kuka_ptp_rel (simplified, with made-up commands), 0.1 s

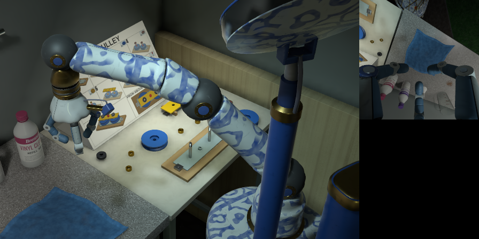R joints -60 34 6 38 -4 109 -45, 295 457 341, 0 -1 -100, -33 94 -1, 40, tips 0 -31 135, 23 13 133, -23 13 133. Torso joints 520. Base. Camera -595 688 1130, 67 -39 -63, -50 -87 0

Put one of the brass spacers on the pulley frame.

GRIP(32.6)
SET_index({index_x -2.4, index_y -1.8, index_z -1.5})
SET_middle({middle_x 2.4, middle_y -1.8, middle_z -1.5})
